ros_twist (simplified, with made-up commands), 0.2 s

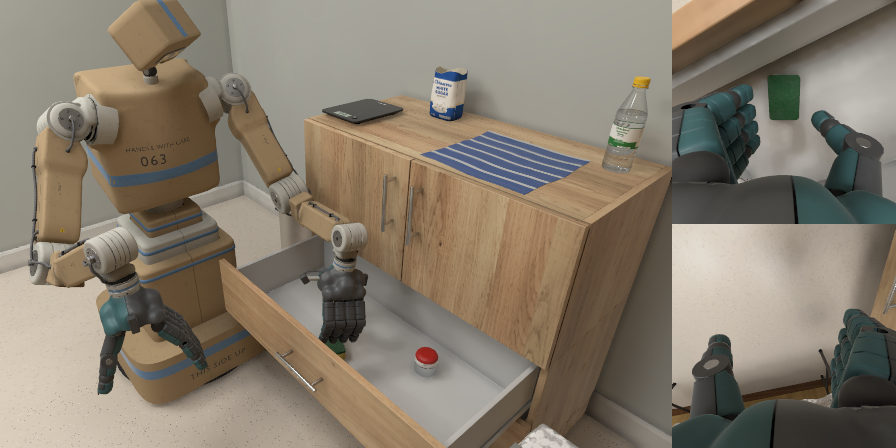R 645 -302 259, 20 3 -98, 25 96 8, 156, tips 0 -96 181, 43 93 184, 14 93 184, -14 93 184, -43 93 184. L 655 180 112, -4 -18 -98, -92 39 -4, 82, tips 0 55 180, 43 -53 183, 14 -53 183, -14 -53 183, -43 -53 183. Camera 1461 -492 1013, -67 56 -49, 65 76 0

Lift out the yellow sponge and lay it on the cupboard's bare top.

right_twist: {linear: {x: 0.000, y: 0.000, z: 0.000}, angular: {x: 0.00, y: 0.00, z: 0.00}}
right_gripper: {position: 0.156}
right_thumb: {thumb_x: 0.000, thumb_y: 0.000, thumb_z: 0.000}
right_index: {index_x: 0.000, index_y: 0.000, index_z: 0.000}
right_middle: {middle_x: 0.000, middle_y: 0.000, middle_z: 0.000}
right_ring: {ring_x: 0.000, ring_y: 0.000, ring_z: 0.000}
right_little: {little_x: 0.000, little_y: 0.000, little_z: 0.000}
left_twist: {linear: {x: -0.003, y: -0.009, z: -0.080}, angular: {x: 0.00, y: 0.00, z: 0.00}}
left_gripper: {position: 0.083}
left_thumb: {thumb_x: 0.000, thumb_y: 0.000, thumb_z: 0.000}
left_index: {index_x: 0.000, index_y: 0.000, index_z: 0.000}
left_middle: {middle_x: 0.000, middle_y: 0.000, middle_z: 0.000}
left_ring: {ring_x: 0.000, ring_y: 0.000, ring_z: 0.000}
left_little: {little_x: 0.000, little_y: 0.000, little_z: 0.000}
